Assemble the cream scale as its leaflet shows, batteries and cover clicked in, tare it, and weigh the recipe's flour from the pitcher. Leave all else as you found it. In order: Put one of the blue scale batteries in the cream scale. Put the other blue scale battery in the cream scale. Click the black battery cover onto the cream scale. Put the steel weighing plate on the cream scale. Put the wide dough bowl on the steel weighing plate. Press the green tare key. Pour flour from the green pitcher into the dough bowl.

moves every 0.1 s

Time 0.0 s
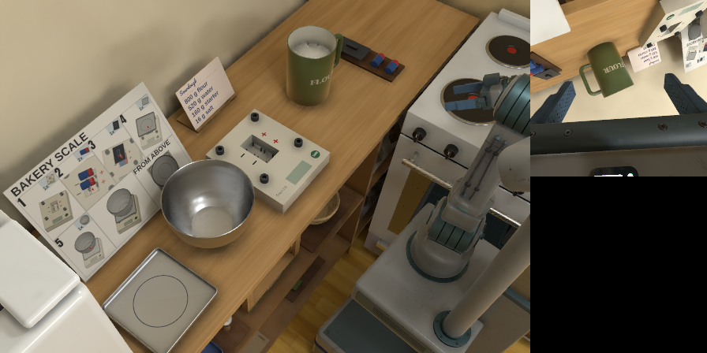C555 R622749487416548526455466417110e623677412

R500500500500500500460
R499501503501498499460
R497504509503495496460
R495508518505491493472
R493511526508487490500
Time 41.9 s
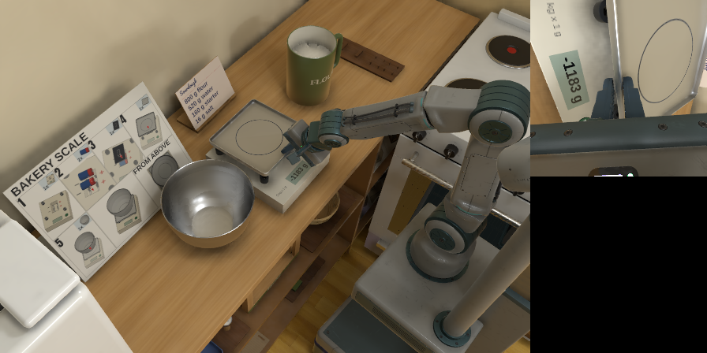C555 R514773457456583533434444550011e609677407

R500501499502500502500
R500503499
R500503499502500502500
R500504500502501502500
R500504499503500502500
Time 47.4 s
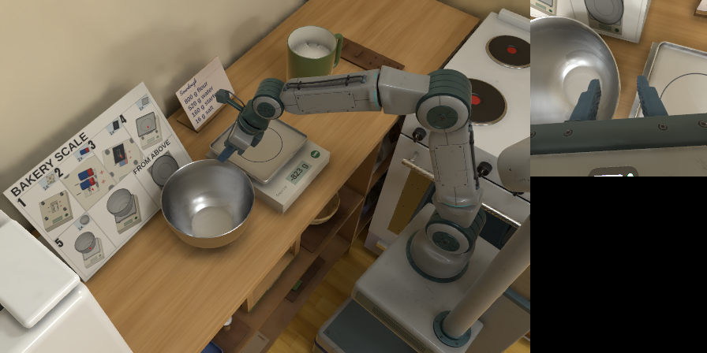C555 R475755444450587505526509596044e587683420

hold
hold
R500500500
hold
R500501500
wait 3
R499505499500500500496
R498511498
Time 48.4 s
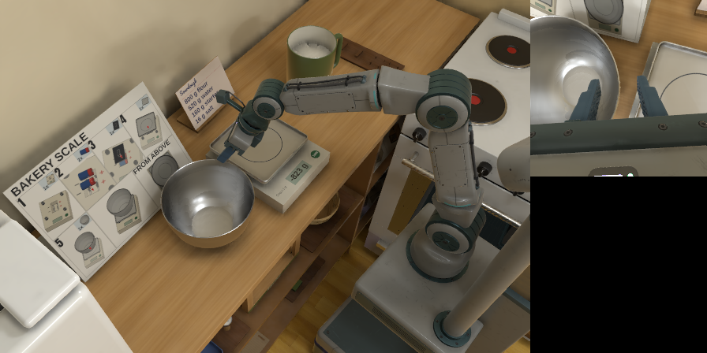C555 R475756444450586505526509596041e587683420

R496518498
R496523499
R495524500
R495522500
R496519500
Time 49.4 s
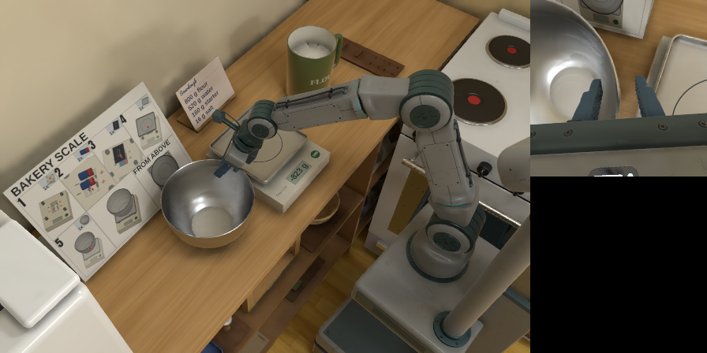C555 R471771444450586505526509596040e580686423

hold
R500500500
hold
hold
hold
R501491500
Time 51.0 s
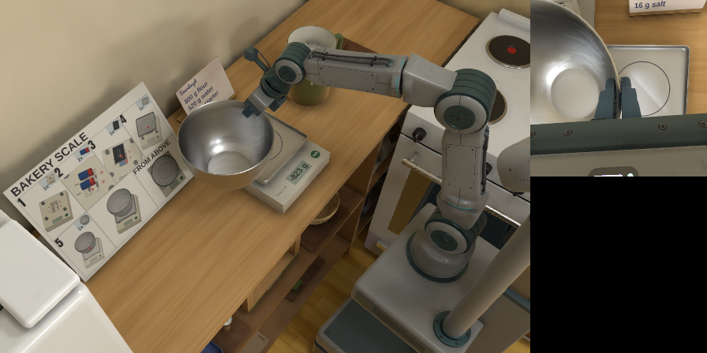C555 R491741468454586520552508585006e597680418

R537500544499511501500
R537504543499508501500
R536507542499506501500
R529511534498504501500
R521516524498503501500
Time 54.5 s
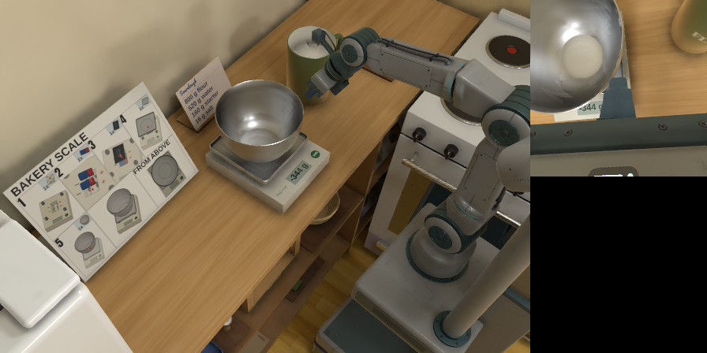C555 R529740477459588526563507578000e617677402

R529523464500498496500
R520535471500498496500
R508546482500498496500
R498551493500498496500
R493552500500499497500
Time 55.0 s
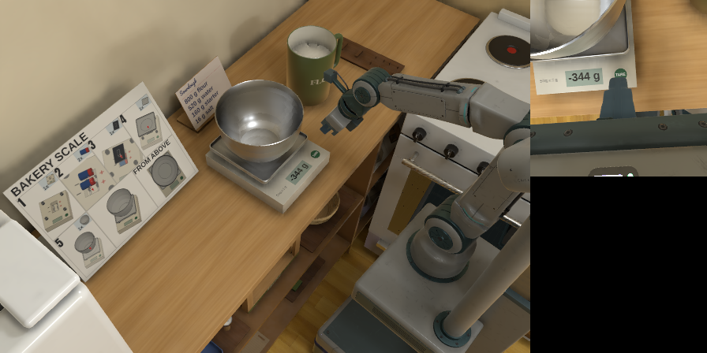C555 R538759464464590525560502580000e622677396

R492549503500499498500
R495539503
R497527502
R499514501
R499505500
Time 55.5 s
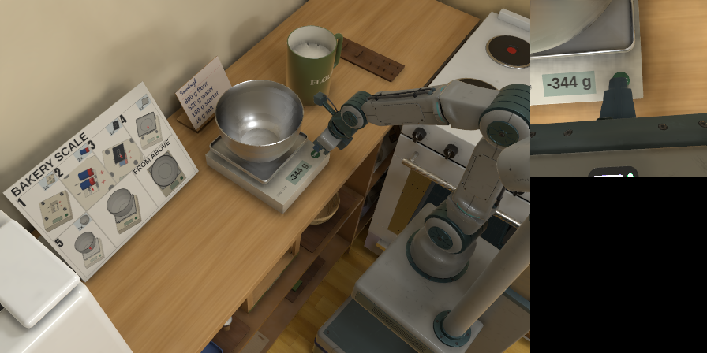C555 R535777466466591524560501580000e614677404

hold
hold
R500500500
R498504502
R496508505
R495511507
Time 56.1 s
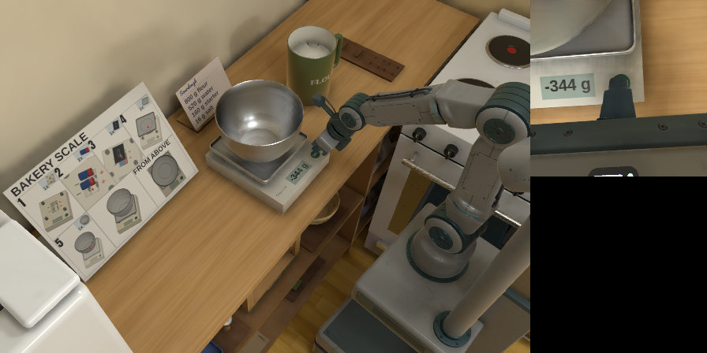C555 R534779466466591524560501580000e612677406

R495512506
R497510504
R499508502
R500506500
R500505500
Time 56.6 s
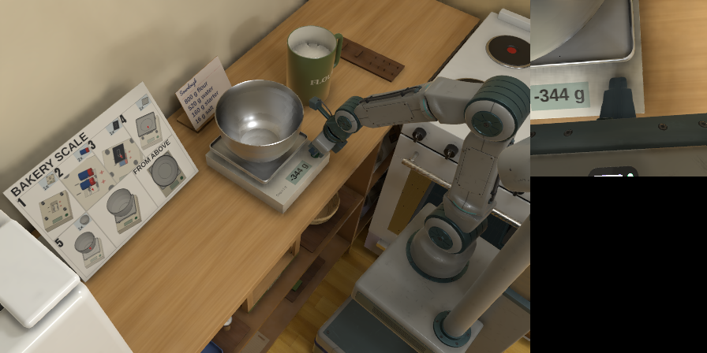C555 R533784468465591525560501580000e609677410

R500504500500500499500
R500503500500501499500
R501499499
R502493498
R503484497
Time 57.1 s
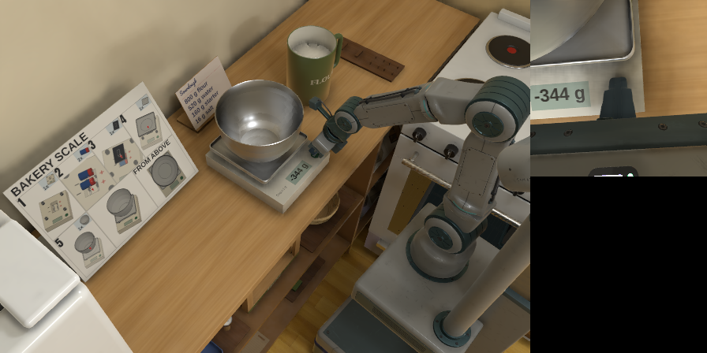C555 R533783468466591525560500580000e609677409

R504477497
R504479498
R503485498
R501492499
hold
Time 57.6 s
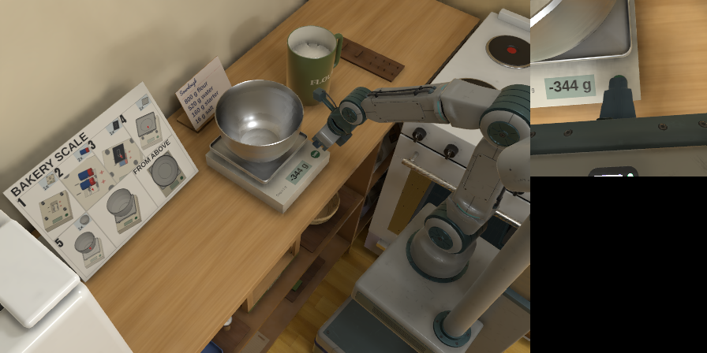C555 R535774467466591525560500580000e614677404

hold
hold
hold
hold
hold
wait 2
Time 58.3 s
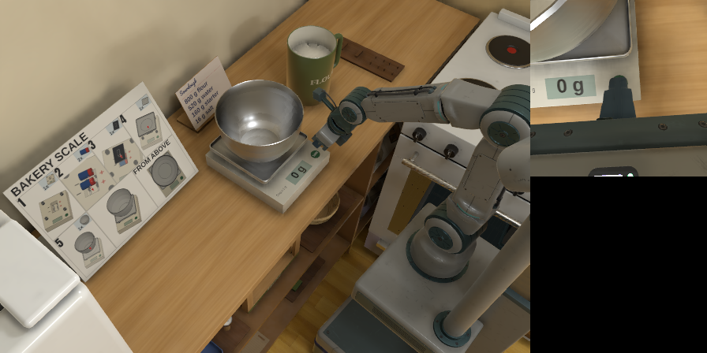C555 R535774467466591525560500580000e614677404

R501495503499502500540
R502488507498504500540
R503481516498507501527
R505478524498509501500
R506480528498512500500
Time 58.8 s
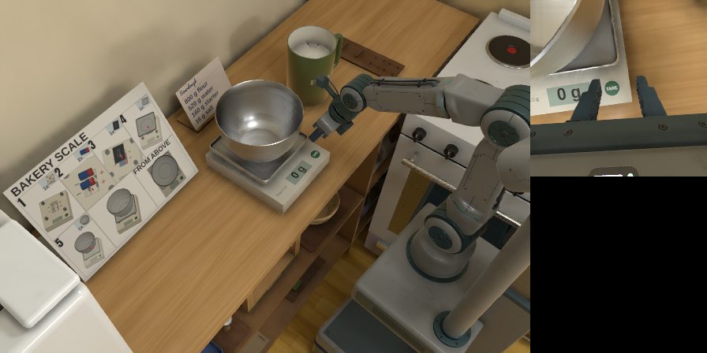C555 R536767473468591526567503574043e615677404

R506482528499516499500
R506483529499518499500
R507482532499519499500
R508481536499519499500
R508480538499519499500
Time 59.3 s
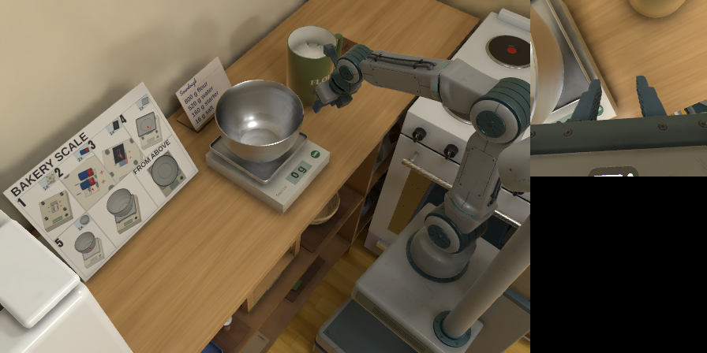C555 R539757489478592531587504549043e611677410

R509479539500518499500
R509479539500518499500
R508479538499518500500
R509479538499519500500
R509480538500519499500
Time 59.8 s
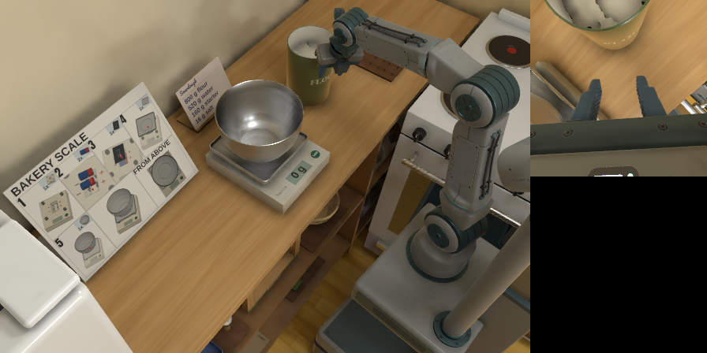C555 R544746509490593535598504518043e604679421

R508480537500519499500
R507482534499518499500
R507483530499518499500
R507485528500516499500
R506486526500514499500
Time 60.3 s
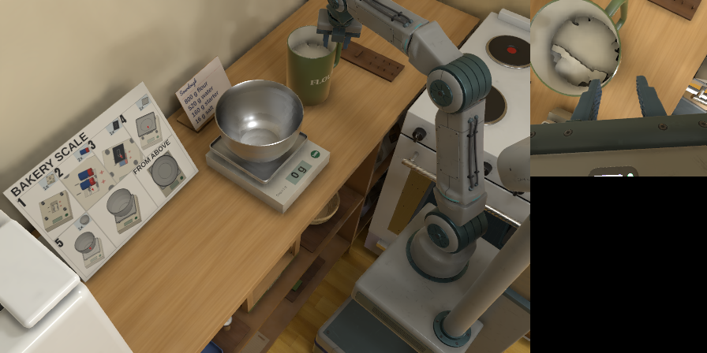C555 R548737527503594534599502485043e596684434

R506494526499511499500
R505503524499507499500
R503511516500504499500
R502514507
R501510501
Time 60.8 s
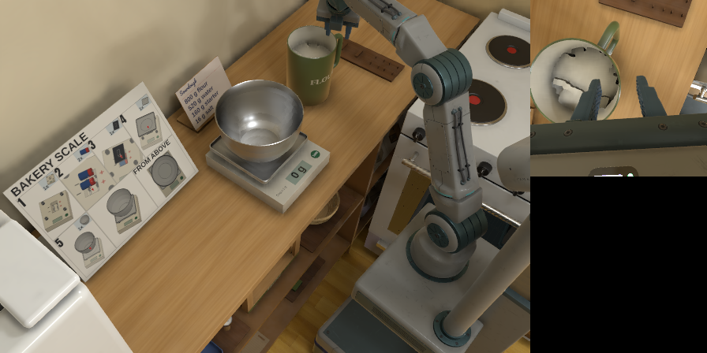C555 R550738536509594532596500473043e592688442

hold
hold
hold
R499505500500499500490
R499512501
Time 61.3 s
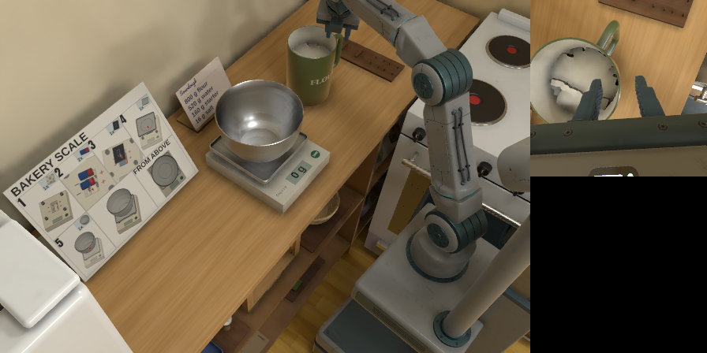C555 R550741536508594533596500474033e592688442

R500521501
R500528502
R500528502
R500526502
R500524502
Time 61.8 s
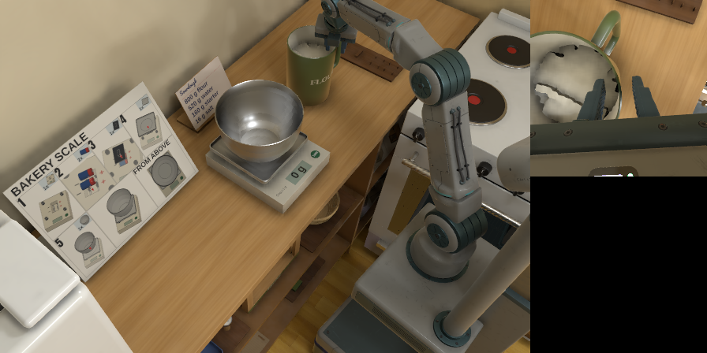C555 R550752537508594533597500474033e591689443

R500524502
R501521501
R501516501
R500508501
R500503500
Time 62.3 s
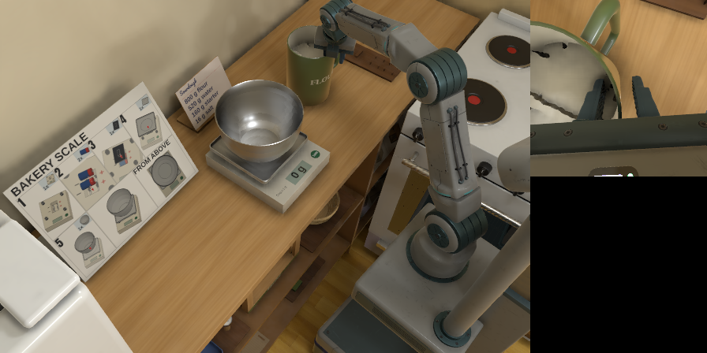C555 R550763538508594533597500474033e590690445

hold
R500500500500500500468
R500500500
R500500500
hold
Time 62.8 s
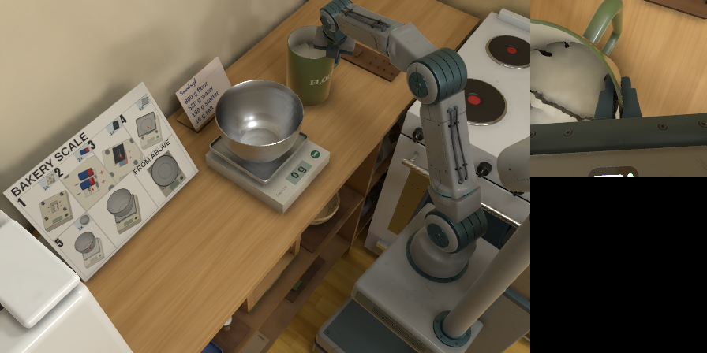C555 R550763538508594533597501474007e590690444

hold
hold
hold
hold
hold
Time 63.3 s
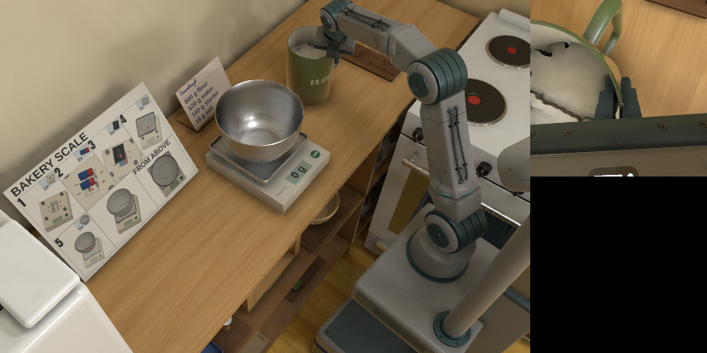C555 R550763538507594533597502474007e590690444

R501494500
R501486500
R501473500
R500462500
R497453499503495500500
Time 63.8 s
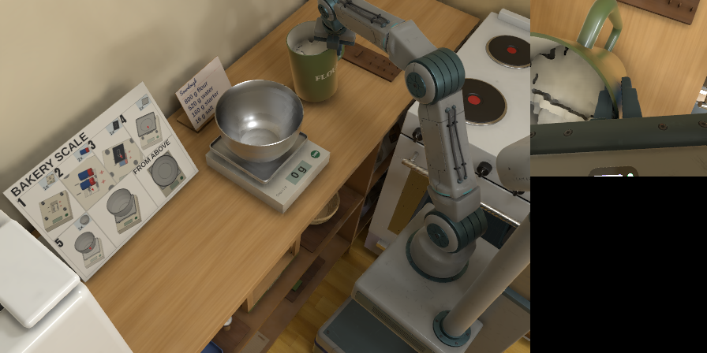C555 R550754538512594531597496474007e590690445

R496452497505490498500
R496457496506486494500
R493465494505485492500
R488470492505486493500
R486473488505487493500
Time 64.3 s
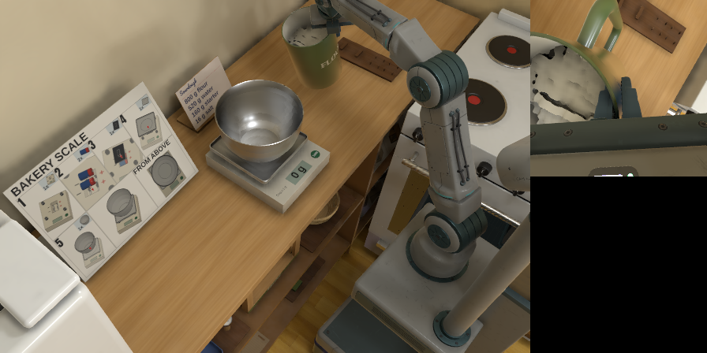C555 R547736536517589542598482498007e589688440

R486478489505486493500
R488482490505485492500
R489483491506485491500
R488482490505485491500
R486483488505485491500
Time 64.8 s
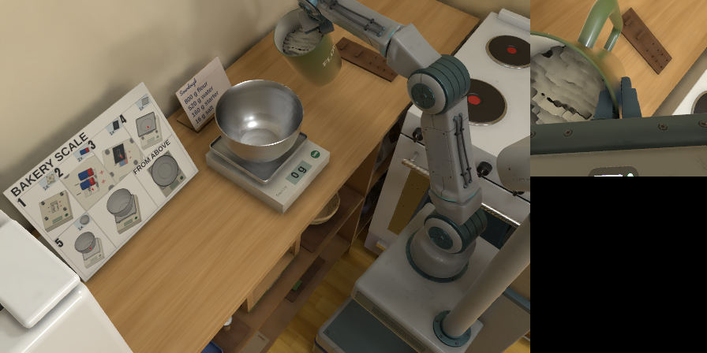C555 R540729531520582554590463522007e589686435

R485482488505485491500
R484481487506485491500
R483481486505485491500
R483482486505485491500
R483482486505484490500
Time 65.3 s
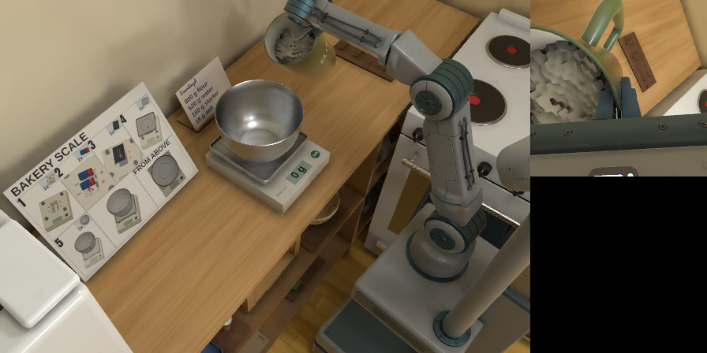C555 R531722524518573566573446541006e589684429

R484482487506484490500
R485483488506485489500
R486484489506485490500
R487485489506485490500
R488486490506485490500
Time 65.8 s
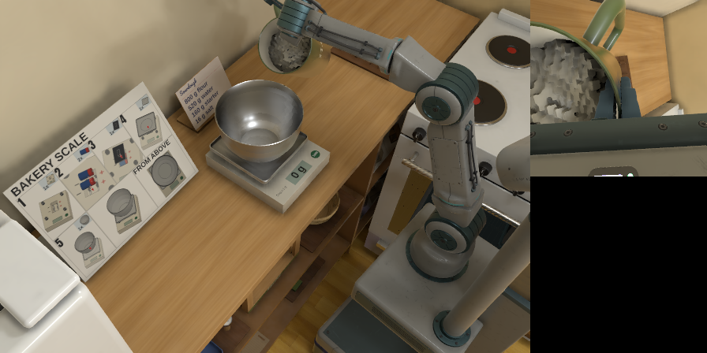C555 R524716520512565575550431552006e590683425

R489486490506486489500
R484483486505489492500
R480479481505492494500
R482481481508496494500
R488487484513498492500
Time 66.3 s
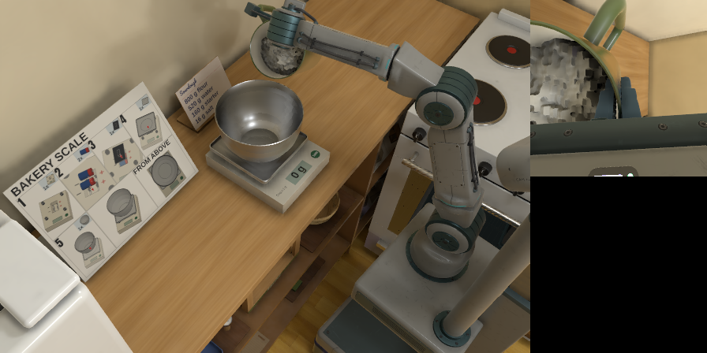C555 R515709512508555583529419551006e589683422

R492490485517499491500
R493489484517500491500
R494490485514500492500
R496492490511500495500
R499494495507500497500
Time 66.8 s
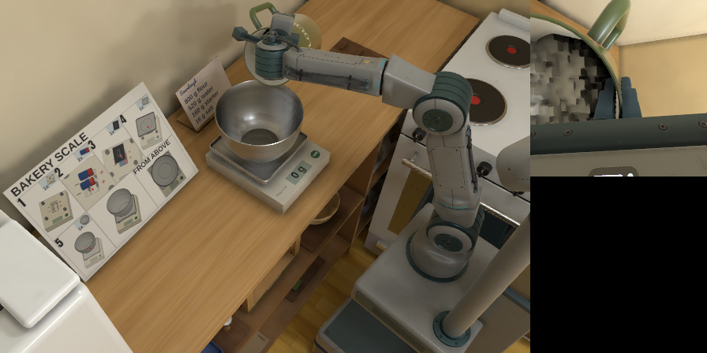C555 R511706505512535593518407533007e587683418

R501495498505500498500
hold
R501496499504500499500
hold
hold
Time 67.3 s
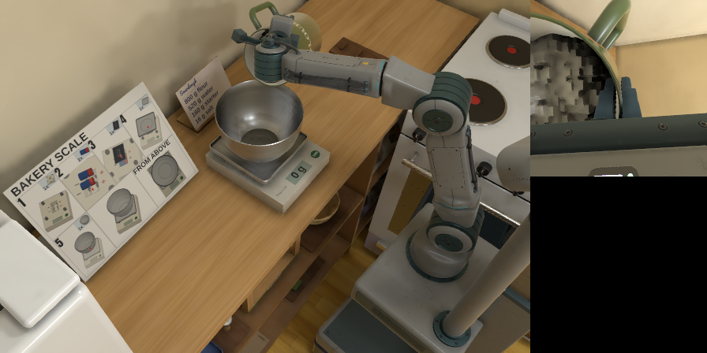C555 R511706505513534593517407531007e586683418

R501496499503500499500
hold
R502495499
R502494499
hold
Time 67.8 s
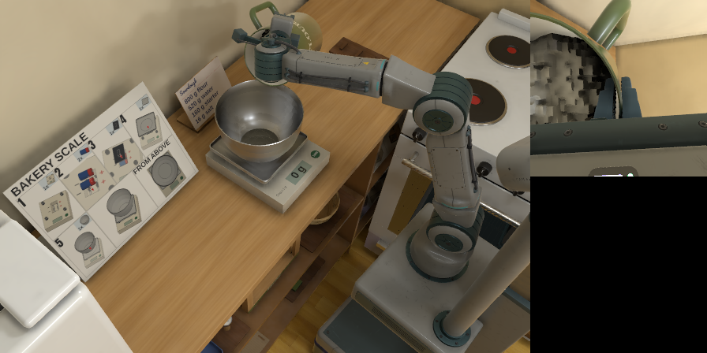C555 R512706505513534593517407532007e587683418

R501495499504500499500
hold
hold
R497495491509500496500
R492494483516500492500
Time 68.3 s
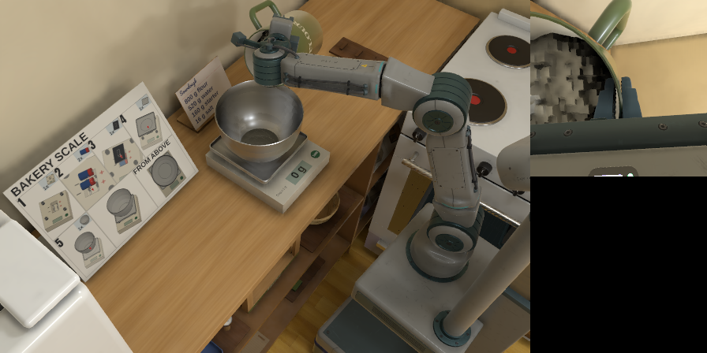C555 R511705503514526595513404525007e586683418

R487494476519500490500e490503498
R487493476518500490500
R489492479518500491500
R490491480519500491500
R491492482517500492500
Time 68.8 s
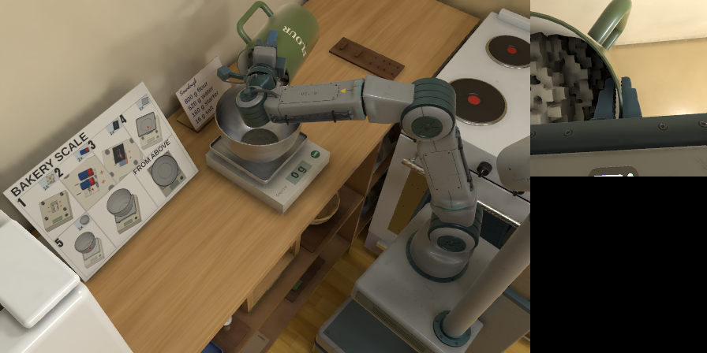C555 R504704492516497599498400498007e580685416

R493492486515500493500
R496492489512500494500
R497494491510500495500
R497494493509500496500
R498494495509500496500
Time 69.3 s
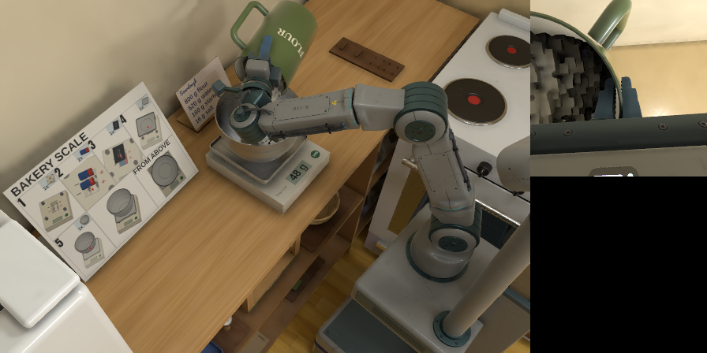C555 R501703487515484597491402485007e576686415

R499495497508500496500
R500495497507500497500
hold
R500496499
hold
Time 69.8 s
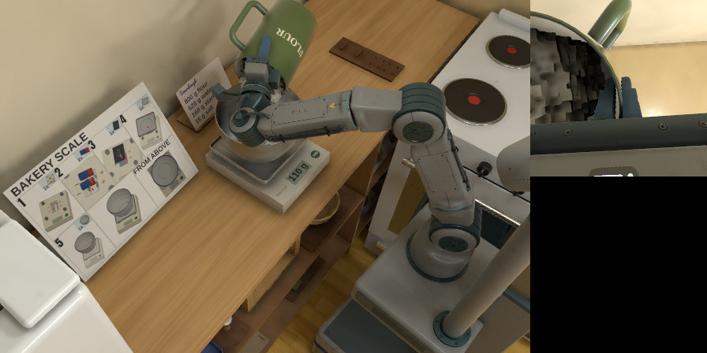C555 R501703486515480597489402482007e575687415

hold
hold
hold
hold
R501496499
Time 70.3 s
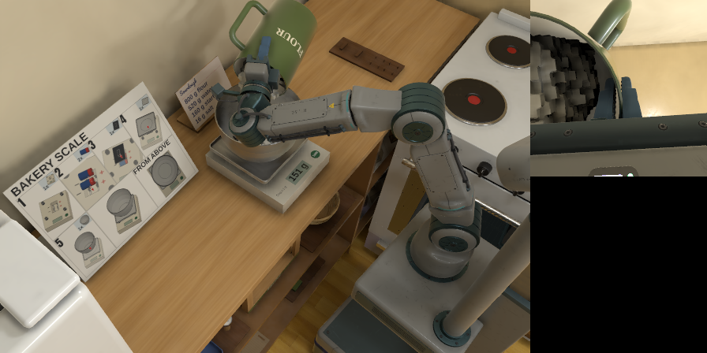C555 R501702486515480597489402481007e575687415

hold
R501496499504500498500
R500496499505500498500
R500496498505500498500
R500496497505500498500
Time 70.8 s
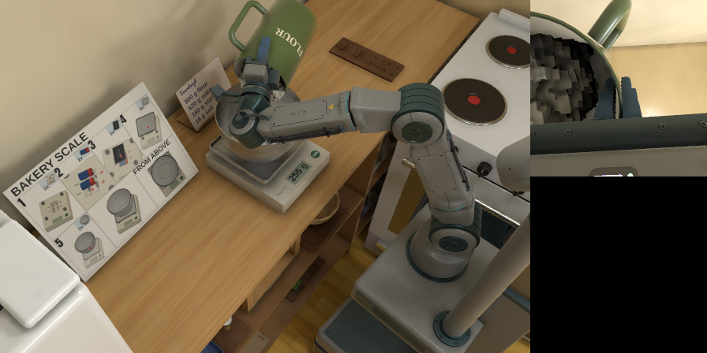C555 R501702486515478596488403480007e575687415

R500496497505500498500
R500496498505500498500
R500497499505500498500
hold
hold
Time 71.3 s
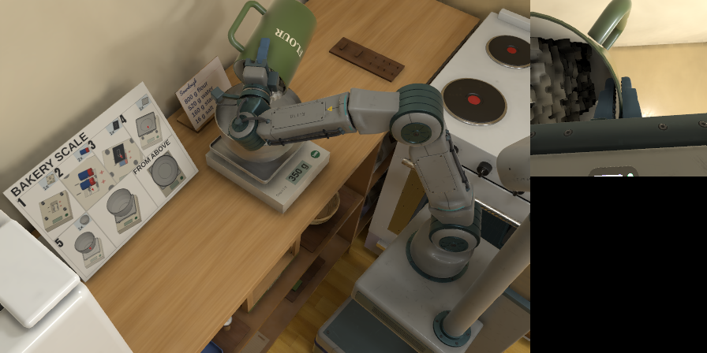C555 R500702485514476596487403477007e575687415

hold
hold
hold
hold
hold
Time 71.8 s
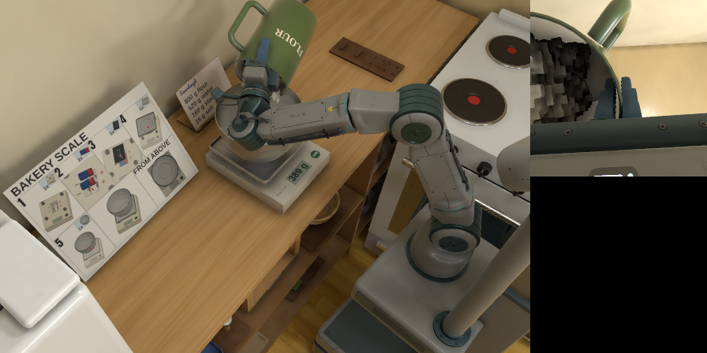C555 R500702485514475596487404477007e575687415

R500497499
R500496498504500498500
R499496498505500498500
R500497498
R500497498505500498500
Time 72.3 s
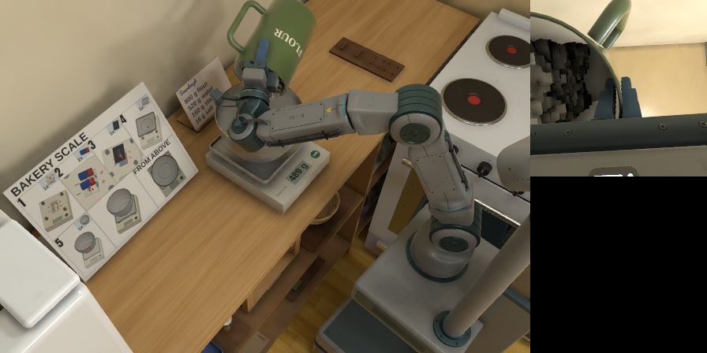C555 R500702484514474595486404476007e574687415

R500497497
hold
hold
hold
hold
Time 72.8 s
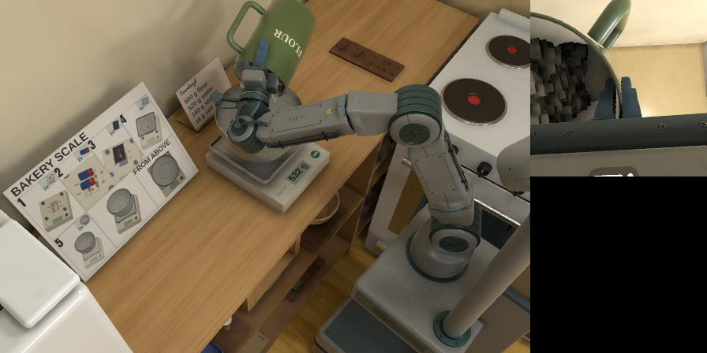C555 R500702484514472595485405474007e574687415

hold
hold
hold
hold
hold
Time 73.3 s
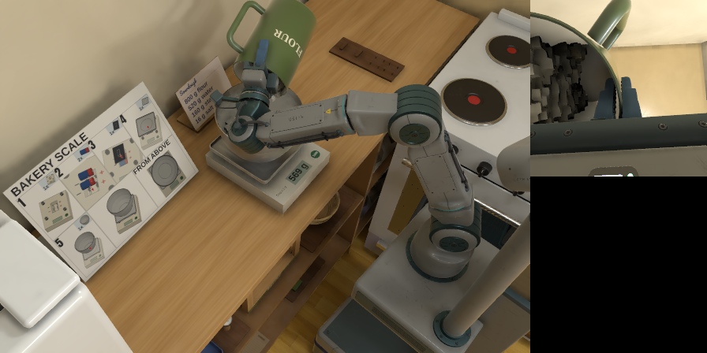C555 R500702484514472595485405474007e574687415

hold
R500497499504500499500
hold
R499497498504500498500
R499497498504500498500
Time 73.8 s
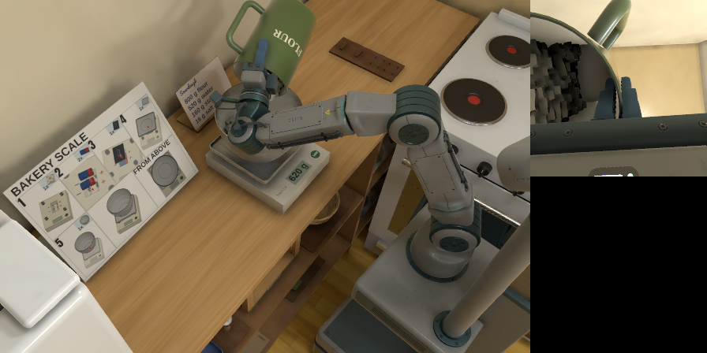C555 R499702483514471595484405473007e573688415

R499497498504500498500
R500498498504500499500
R500498498504500499500
hold
R501497500
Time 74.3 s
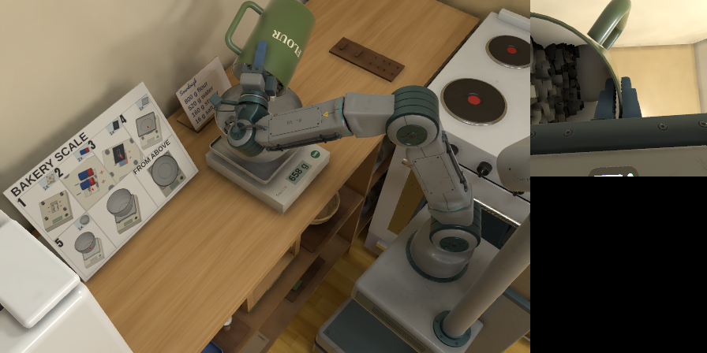C555 R499702482513468594483406470007e573688415

hold
hold
hold
hold
hold
